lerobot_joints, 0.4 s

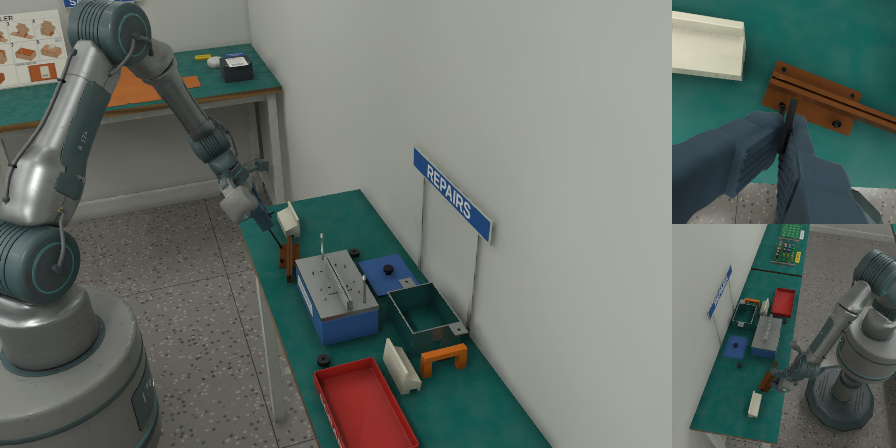R joints -58 40 109 -53 28 -75, 411 435 80, 43 -3 -90, 0 -100 3, 3. Torso joints 195. Base. Camera 438 -901 898, 9 84 -53, 99 -13 -3
{"j1.pos": -58.2, "j2.pos": 40.0, "j3.pos": 109.2, "j4.pos": -53.1, "j5.pos": 28.5, "j6.pos": -75.1, "grip.pos": 3, "t1.pos": 194.9, "forward.pos": 0.0, "left.pos": 0.0, "turn_left.pos": 0.0}

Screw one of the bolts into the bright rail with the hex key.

{"j1.pos": -65.2, "j2.pos": 43.1, "j3.pos": 113.9, "j4.pos": -81.8, "j5.pos": 37.1, "j6.pos": -37.1, "grip.pos": 0, "t1.pos": 194.9, "forward.pos": 0.0, "left.pos": 0.0, "turn_left.pos": 0.0}
